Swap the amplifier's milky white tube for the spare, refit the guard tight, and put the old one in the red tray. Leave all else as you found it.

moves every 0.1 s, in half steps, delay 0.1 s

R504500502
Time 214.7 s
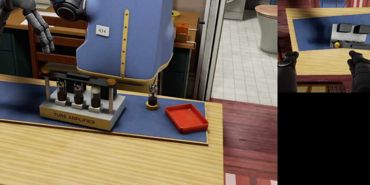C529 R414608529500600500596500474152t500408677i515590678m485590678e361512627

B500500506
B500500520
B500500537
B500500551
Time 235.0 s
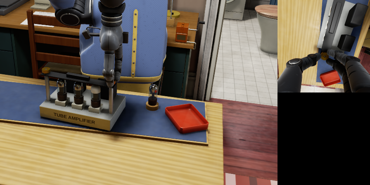C529 R485629514500600500490500600016t500480676i515519677m485518677e403510587

R503500504498398499500
R502500505498396499500
R502500505500396500500e532474529
R503502504500398500500
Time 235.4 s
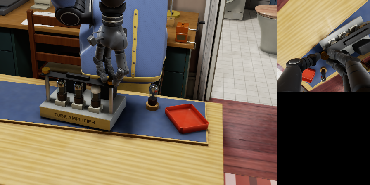C529 R485628514500600500418500557016t500480676i515519677m485518677e409505593

R503502504498398499500
R500502504498398499500e533476532
R500500504500398500500
R501502503500396500500
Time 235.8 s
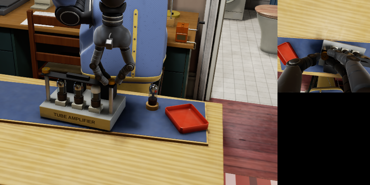C529 R485628515500600500400500494016t500480676i515519677m485518677e417500599

R501502503498394499500
R500500504498398499500
R501502503500402500500i500491497m500493498e522490518
R501500503500404500500t500506498i500495499m500497499e506498505
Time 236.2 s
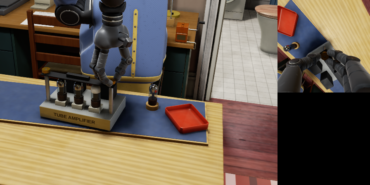C529 R485628515500600500439500421016t500480676i515519677m485518677e423497605

R501500503500406500500t500499500i500499500m500500499e497500501
R501500503498422499500t500498500i500501500m500501500e497500501
R502500501500458500500t500497500i500503500m500503500
R504500502500488500500t500497500i500504500m500504500
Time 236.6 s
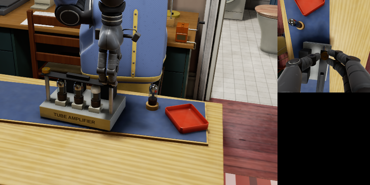C529 R484628515500600500487500401019t500478676i515521678m485519677e423496605

R504500502500498500500
Ri500501500
Rt500498500i500501500
R504502502500516500500m500502501e477510484
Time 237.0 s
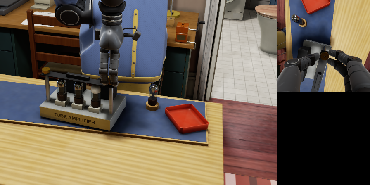C529 R485628515500600500490500401025t500475676i515524678m485523677e423496605

R504500502500556500500i500501500e427536446
R500500500500590500500t500499500e410550430
R498500499500602500500
R504500502501602503500
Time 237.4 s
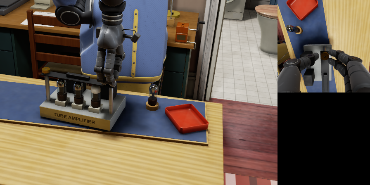C529 R484628515501600500438500422028t500474676i515525678m485524678e408505594

R507500504501602503500
R505502503501602503500
R502502501500602500500
R501502498500602500500m500501500
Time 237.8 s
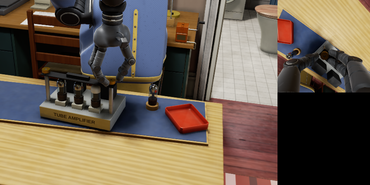C529 R485628515500600500401500486028t500474676i515525678m485524678e402510587

R501500498500604500500e481524475
R503500499502604501500
R504500502502602501500
R502502501500602500500e485524477
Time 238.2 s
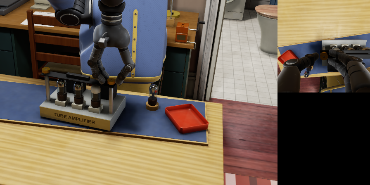C529 R485628514500600500414500551029t500474676i515525678m485525678e397516581

R497502501499600502500
R499502502501598503500
R501502503502598501500e487522478
R502502501500598500500
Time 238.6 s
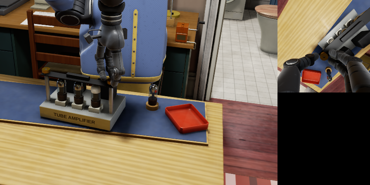C529 R485628514500600500472500596029t500474676i515525678m485525678e394521576

R499500502500598500500
R499500502500598500500e488522483
R501502503502598501500
R503500504502598501500e494518486
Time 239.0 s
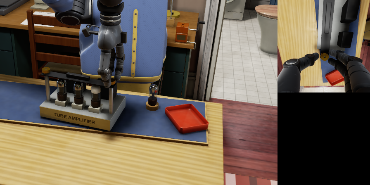C529 R484628514500600500552500586029t500474676i515525678m485525678e390527572

R500502504500598500500
R500500504499598502500
R500500504502598501500e494518486
R501502503502598501500
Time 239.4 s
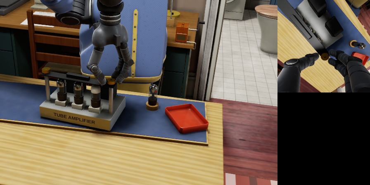C529 R484628515500600500593500537029t500474676i515525678m485525678e388531569

R503500504500598500500e493518487
R503502504500594500500
R504502506500590500500e502492505
R503502504502588501500e507482513
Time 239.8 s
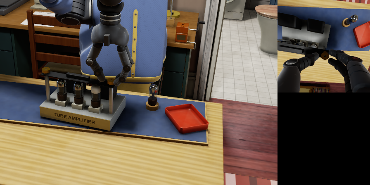C529 R484628515500600500591500459029t500474676i515525678m485525678e387533567

R504498504500590500500
R503504504500596500500t500502500i500498500m500497500e495518488
R501506503500594500500t500505500i500495500m500495500
R504504502500590500500m500495500e498506495
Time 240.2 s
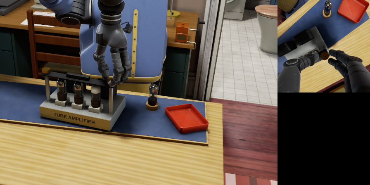C529 R484629515500600500545500410025t500476676i515523678m485523678e387535566

R505502503500574500500t500504500i500495500m500495500e506482510
R504500504500540500500t500504500i500501500m500495500
Rt500502499i500499499m500499499
Rt500505498i500494498m500497498
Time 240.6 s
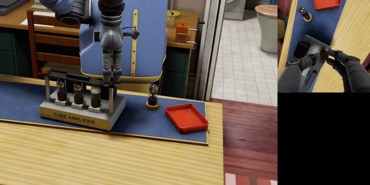C529 R484629515500600500512500401018t500480676i515521678m485519678e387533567

Rt500508496i500490497m500494497
R502502501500484500500t500505498i500494498m500497499
R499500502500448500500t500505498m500497499e506484514
R499500502500416500500t500507498i500494498m500497499
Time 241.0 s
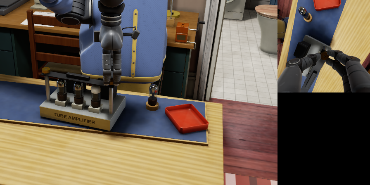C529 R484629515500600500521500402015t500480676i515519677m485517677e388532568

R499500502499404502500t500508497i500492498m500495499e509478518
R500500500499400502500t500510496i500490497m500493498
R500500500500402500500t500511495i500489496m500492497e509476518
R500500500500402500500t500511496
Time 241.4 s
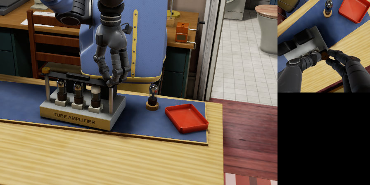C529 R484629515500600500580500440014t500481675i515519678m485517677e390528571

R499500502498402499500i500488496m500492497e510474521
R502500501498402499500t500511496
R501500503500402500500e514476521
R501500503499402502500
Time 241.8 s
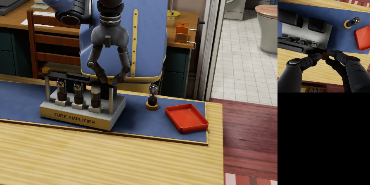C529 R484629514500600500598500518014t500482675i515519678m485517677e392523575

R501500503499402502500e518474522
R501500503500402500500
R501500503500402500500e518474522
R501500503498400499500
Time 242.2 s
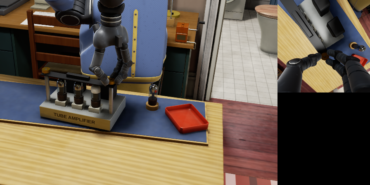C529 R484629514500600500561500579014t500482675i515519678m485517677e396518580

R500502504498398499500e522472527
R500500504499398502500
R500500504499398502500
R500502504500398500500e525474526
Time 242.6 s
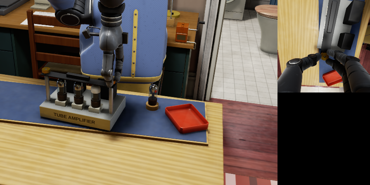C529 R485629514500600500499500600014t500481676i515518677m485516677e401512585

R500502504498398499500
R500500504498396499500
R501502503500396500500e530474529
R501502503500398500500
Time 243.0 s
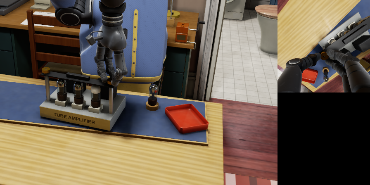C529 R485629514500600500429500571014t500480676i515517677m485516677e407507591

R501500503498398499500
R500502504498398499500e534474530
R500502504500398500500
R501502503499396502500
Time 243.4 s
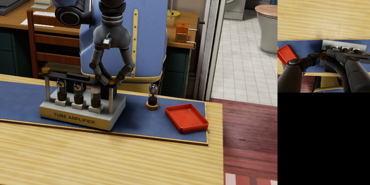C529 R485628515500600500400500502014t500480676i515517677m485515677e414501597

R501502503498394499500
R500502504498396499500e538480532
R501502503500402500500
R501500503500406500500t500508497i500494498m500496499e524490519
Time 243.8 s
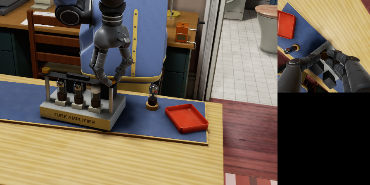C529 R485628515500600500427500432014t500481676i515518677m485515677e422497604

R501500503500406500500t500502500i500498500m500499500e504496509
R499500502498410499500t500499500i500501500m500501500e498498504
R501500503500442500500t500497500i500502500m500502500
R503500504500478500500t500497500i500503500m500504500
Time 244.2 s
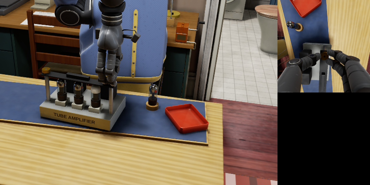C529 R484628515500600500487500401017t500479676i515520678m485517677e423496605

Rt500496500i500503500m500504500
Rt500498500m500504500
hold
R502502501500504500500t500499500i500502500m500503500e488506492
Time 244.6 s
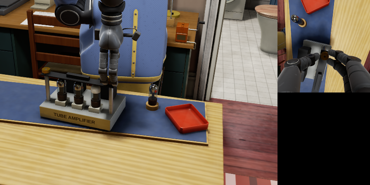C529 R484628515500600500488500401024t500476676i515523678m485521677e423496605

R504502502500538500500i500502500m500503501e444526459
R502500501500578500500t500498500e410548430
R500500500500600500500m500502501
R502500501502604501500i500501500
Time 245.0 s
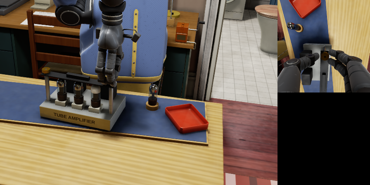C529 R484628515501600500452500412027t500474676i515524678m485524678e409504595

R507498504501602503500
R506500501501602503500
R503502499500602500500
R501502498500602500500
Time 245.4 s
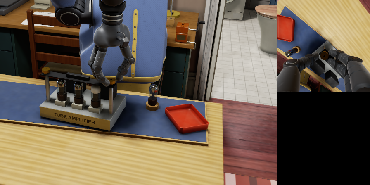C529 R485628515500600500402500480029t500474676i515525678m485524678e402510588

R500502500502602501500
R502500501502602501500e483524476
R502502501499602502500
R502500501499602502500
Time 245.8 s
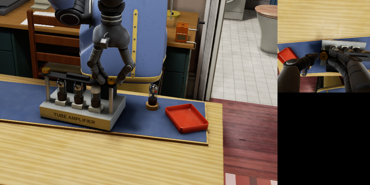C529 R485628514500600500411500545029t500474676i515525678m485524678e398515582

R502502501500602500500e485524477
R500502500500602500500
R501502503502602501500
R501500503502600501500e487522480
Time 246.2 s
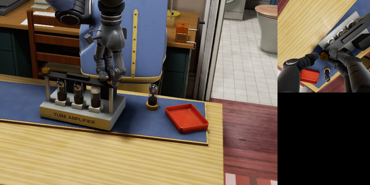C529 R484628514500600500476500597029t500474676i515525678m485524678e394521577

R500502500500600500500
R499500502500598500500
R500500504502598501500e491520482
R501500503502598501500
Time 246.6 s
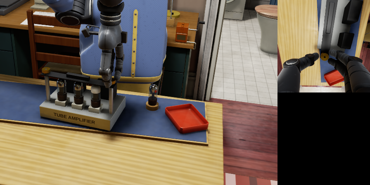C529 R484628514500600500548500588029t500474676i515525678m485524678e390526573

R501502503500598500500e494518486
R501502503500598500500
R500500504502596501500
R502500505502598501500e495518484
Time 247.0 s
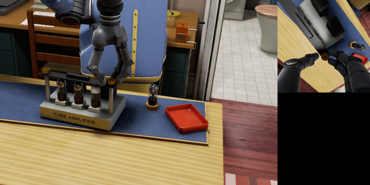C529 R484628514500600500591500542029t500474676i515525678m485524678e388531569

R503502504500598500500
R503500504499596502500e495516488
R503502504502592501500e502498501
R503502504502588501500e505484512
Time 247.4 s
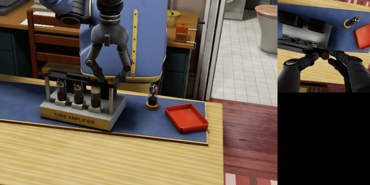C529 R484628515500600500593500463029t500474676i515525678m485524678e387534567

R504500506500590500500
R504502504500594500500e496512491
R504504502500594500500t500504500i500495500m500495500
R504504502500590500500e498514490
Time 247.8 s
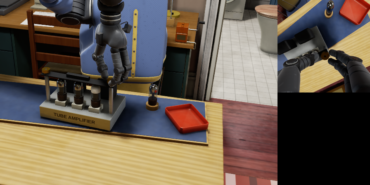C529 R484628515500600500549500413027t500474676i515524678m485524678e387535566

R503504504500580500500t500504500i500495500m500495500e504490509
R503502504500550500500t500504500i500495500m500495500e508478515
Rt500499500i500499500m500499500
Rt500504499i500496499m500497499
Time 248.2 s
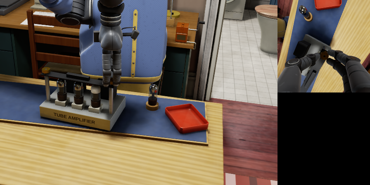C529 R484629515500600500512500401019t500478676i515520679m485518678e388533567

R502502501500500500500t500508497i500492497m500494498
Rt500512496i500490496m500492497
R503500504500494500500t500508497i500493497m500496498
R501500503500460500500t500509497i500492497m500496498
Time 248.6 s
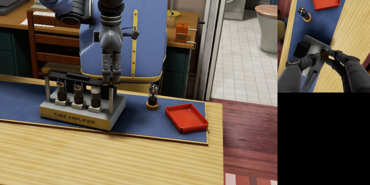C529 R484629515500600500512500401015t500479676i515519678m485515677e388533567

R501500503500422500500i500491497m500495498e506482514
R501500503500404500500t500509497i500490497
R502498501498402499500t500510496i500489496m500493498e508476520
R500498500498402499500t500512496i500487496m500492498
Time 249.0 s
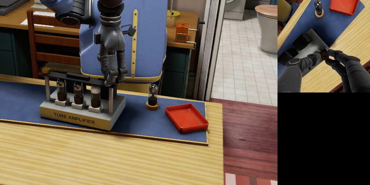C529 R484629515500600500570500429015t500480676i515520678m485516677e389529570

R501498503500402500500t500512495m500492497e511476519
R501498503499402502500m500491497
R501498503497402501500t500512495i500486495e514474521
R501498503500402500500
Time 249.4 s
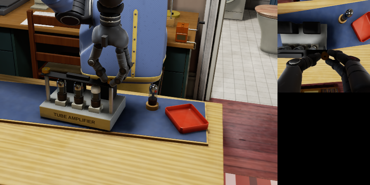C529 R484629514500600500600500494014t500481676i515520678m485516677e391524574

R501498503500400500500e516474521
R501500503500400500500
R500498504500402500500e517474524
R500498504500402500500
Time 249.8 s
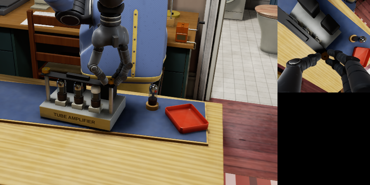C529 R484629514500600500583500555014t500481676i515519678m485516678e395519578

R500498504497400501500e521472526
R500498504497400501500
R500498504500398500500e524470528
R498498504500396500500
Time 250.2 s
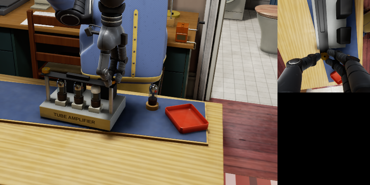C529 R485629514500600500524500597014t500480676i515519678m485515677e399514583

R498498504500398500500
R498498504498398499500e528472529
R499498502498398499500
R498498504497398501500
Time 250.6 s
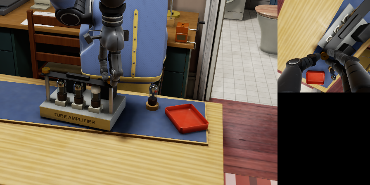C529 R485628514500600500449500586014t500480676i515518678m485515677e404508589

R499498502497398501500e531472531
R499498502500398500500t500514495i500489497
R499498502500398500500
R499498502498398499500e534474535
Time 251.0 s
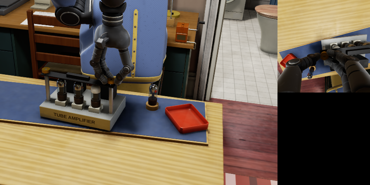C529 R485628515500600500402500518014t500479676i515518678m485514677e411503595

R499498502498398499500
R501498503498396499500
R501498503498398499500
R501498503498402499500
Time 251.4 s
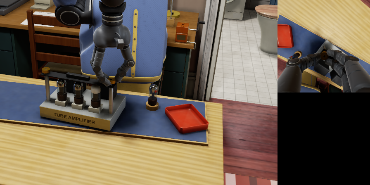C529 R485628515500600500412500452014t500480676i515518679m485514677e418498602

R501498503500404500500
R501498503500406500500e520492514
R501498503500408500500e503498504
R501498503500428500500e497500501
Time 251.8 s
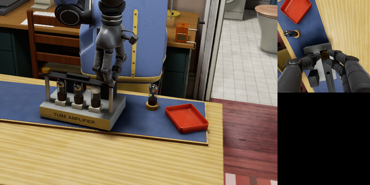C529 R484628515500600500465500407014t500480676i515519679m485515677e422497605

R504498502500464500500
R504498502
hold
Ri500488495
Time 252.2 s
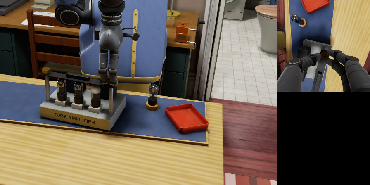C529 R484628515500600500489500401014t500480676i515519679m485515677e423497605

R503500504500500500500
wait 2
R504500502
R504500502500502500500t500508497i500492497m500495498
R504498502500504500500t500501500i500499500m500499500e488504492
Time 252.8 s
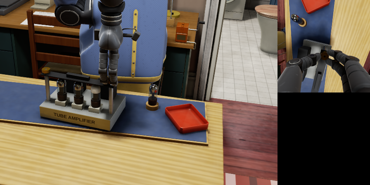C529 R484628515500600500489500401015t500480676i515519679m485515678e423497605

R504498502500510500500t500499500i500501500m500501500e477510484
R504500502500522500500t500498500i500502500m500502500e465516476
R504500502500540500500t500497500i500504500m500503500e444530459
R504500502500570500500t500495500i500506500m500507500e436538448
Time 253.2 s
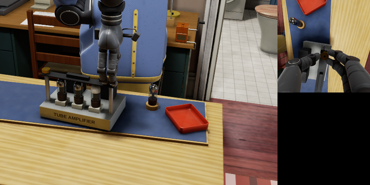C529 R485628515500600500473500404020t500478677i515521679m485518678e415500599

R503502499500594500500t500496500m500508500
R504502502501602503500i500502499m500506500
R505500503501602503500m500503500
R504500500500602500500
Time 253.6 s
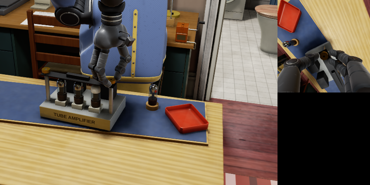C529 R485628515500600500416500446029t500474677i515525678m485525678e406507591

R501502498500602500500
R500502500502602501500
R502502501502602501500e485522477
R503500499499600502500
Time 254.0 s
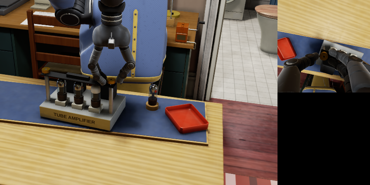C529 R485628514500600500404500529029t500474677i515525678m485525678e400513585

R504500502499602502500
R502500501500602500500
R500502500500602500500e483524476
R500502500502602501500
